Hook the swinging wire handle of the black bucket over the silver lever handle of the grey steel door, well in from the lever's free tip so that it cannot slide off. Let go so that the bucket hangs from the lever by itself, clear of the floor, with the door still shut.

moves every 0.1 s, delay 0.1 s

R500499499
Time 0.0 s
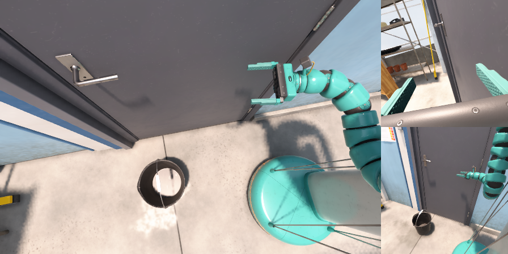C575 R544657331400507499499503600110e630662282

hold
R499501499502500500500
R498503498504499499500
R496505497505498498500
R494507496507498497500
R493509495510497497500
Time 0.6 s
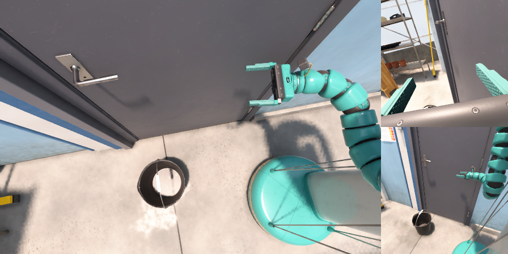C575 R542659331400509497497497600110e630663282

R491512494513496496500
R489514494515495495500
R488515492517494495500
R487517491520493495500
R486519490522492495500
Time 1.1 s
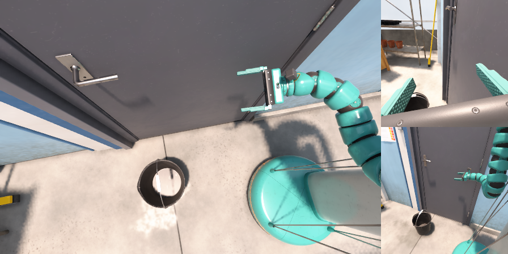C575 R536668327402519492486468594110e629663286

R485519490524491494500
R484520489526490494500e491499508
R483522488528488495500e489500507
R483523487530486495500e489500508
R483522486531485496500e488500509
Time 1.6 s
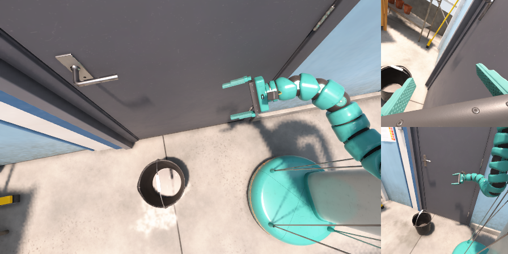C575 R528678322407533486467434568110e625662289

R482521485533483496500e488499508
R481521485535482497500e487498509
R480519485536480498500e485498508
R480517485537479499500e484498507
R480516484538477500500e483498506
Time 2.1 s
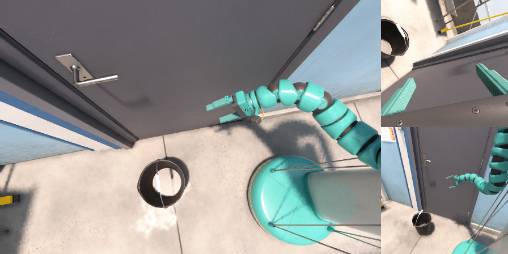C575 R516690314415550482451413495110e617662294

R479515483539476501500e482498505
R479513482538475501500e481498503
R478511480538474502500e480498501
R478508480539474503500e480498500
R477505479539473504500e479497499
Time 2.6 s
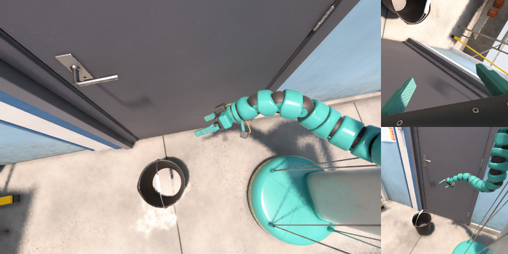C575 R504697304422560483474444422110e607661295

R476503478538472505500e478497497
R476501476537472505500e478497496
R476498474536473506500e479497494
R477496473535473507500e480497492
R478495472534474507500e481498491
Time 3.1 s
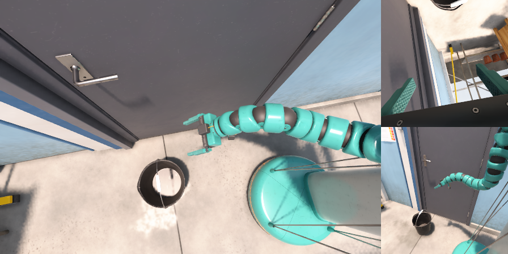C575 R492698293424563486519501402110e597659294

R479495471533475507500e482498491
R480493471531475507500e483497491
R481491471530477508500e484497490
R482490471528478508500e485497489
R484490470526479508500e486497489
